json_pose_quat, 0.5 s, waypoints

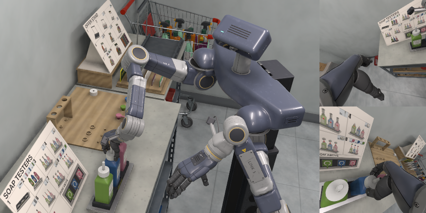R 499 -61 181, 0 0 -100, 38 -92 0, 43, tips 15 18 124, 24 75 125, 5 76 125, -10 42 56, -22 42 51. L 349 351 381, 0 0 -100, -100 0 0, 96, tips 15 12 123, 21 -106 124, 4 -106 125, -13 -107 122, -28 -104 102. Base. Camera 745 1159 1286, -27 -77 -57, -95 29 6
{"right": {"position": [0.499, -0.061, 0.181], "rotation": [0.002, 0.981, 0.195, 0.000], "gripper": 0.043, "thumb": [0.015, 0.018, 0.124], "index": [0.024, 0.075, 0.125], "middle": [0.005, 0.076, 0.125], "ring": [-0.010, 0.042, 0.056], "little": [-0.022, 0.042, 0.051]}, "left": {"position": [0.349, 0.351, 0.381], "rotation": [0.002, 0.707, -0.707, 0.000], "gripper": 0.096, "thumb": [0.015, 0.012, 0.123], "index": [0.021, -0.106, 0.124], "middle": [0.004, -0.106, 0.125], "ring": [-0.013, -0.107, 0.122], "little": [-0.028, -0.104, 0.102]}, "base": [0.000, 0.000, 0.000]}

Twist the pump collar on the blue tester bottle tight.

{"right": {"position": [0.500, -0.060, 0.181], "rotation": [0.001, 0.772, 0.636, 0.002], "gripper": 0.049, "thumb": [0.015, 0.014, 0.124], "index": [0.024, 0.078, 0.125], "middle": [0.006, 0.079, 0.125], "ring": [-0.010, 0.040, 0.064], "little": [-0.021, 0.040, 0.057]}, "left": {"rotation": [0.001, 0.707, -0.707, 0.000]}}
